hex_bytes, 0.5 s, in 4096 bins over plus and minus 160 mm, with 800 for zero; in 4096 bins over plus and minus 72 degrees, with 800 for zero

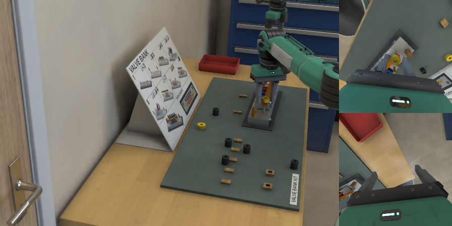R 451 687 2039, 0 100 0, 57 0 82, 110. L 343 743 1564, 0 100 0, -97 0 -25, 40. Base. Camera 837, 1 46 89, 100 -2 0

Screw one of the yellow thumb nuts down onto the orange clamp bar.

8008008008008008000007FE8007FF7FC803172A2F800800800
